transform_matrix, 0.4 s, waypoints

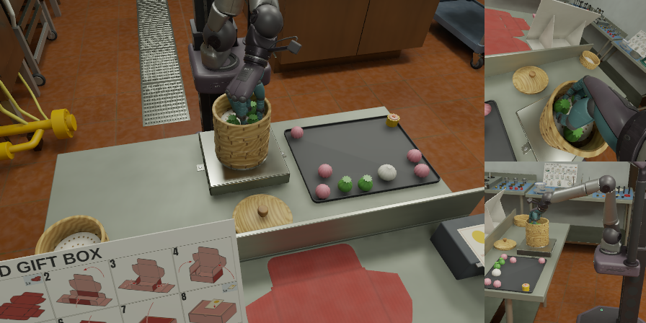R 565 2 175, 20 13 -97, 57 -82 0, 17, tips 15 24 124, 16 69 125, 7 43 68, -10 41 60, -21 41 55. Base. Camera 1258 -170 775, -68 14 -72, 21 98 0
matrix: 0.797 0.570 0.198 0.565 0.554 -0.821 0.134 0.002 0.239 0.003 -0.971 0.175; gripper: 0.017; thumb: 0.015 0.024 0.124; index: 0.016 0.069 0.125; middle: 0.007 0.043 0.068; ring: -0.010 0.041 0.060; little: -0.021 0.041 0.055
base: 0.000 0.000 0.000

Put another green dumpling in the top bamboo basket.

matrix: 0.797 0.570 0.197 0.566 0.554 -0.821 0.134 0.003 0.238 0.003 -0.971 0.203; gripper: 0.027; thumb: 0.015 0.016 0.124; index: 0.016 0.077 0.125; middle: 0.007 0.044 0.068; ring: -0.010 0.041 0.061; little: -0.021 0.040 0.055
